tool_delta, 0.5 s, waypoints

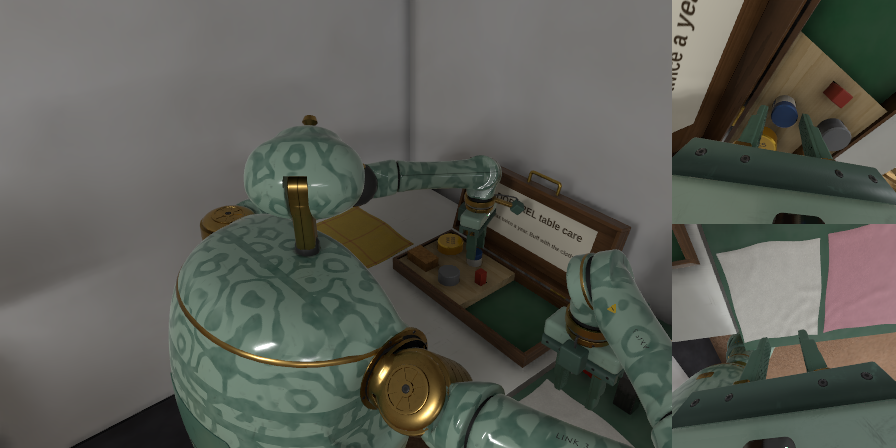R 307 709 577, 0 100 0, 63 -1 -78, 40. L 276 852 1131, -1 100 0, -55 0 -84, 45. Base. Camera 923, -4 56 83, 100 7 0

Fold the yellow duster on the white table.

R500500500 L370499428499500531496 B500500500
